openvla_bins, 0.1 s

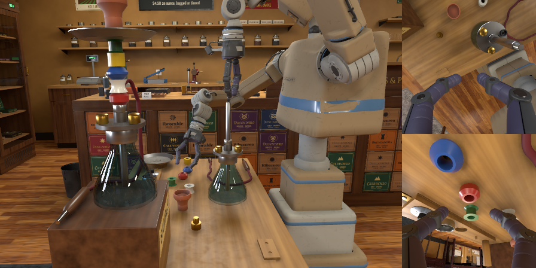R -68 121 1242, -31 93 -18, 78 14 -62, 61, tips 0 -39 146, 0 39 147. L 93 -126 889, 1 97 23, 42 -21 88, 22, tips 0 20 146, 0 -19 147. Base. Camera 462, -1 -97 -22

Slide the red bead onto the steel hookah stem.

127 138 129 128 128 128 105 128 129 128 128 126 128 128 128 128 128 128 128 46 128 128 128 128 128 128 128 128 128
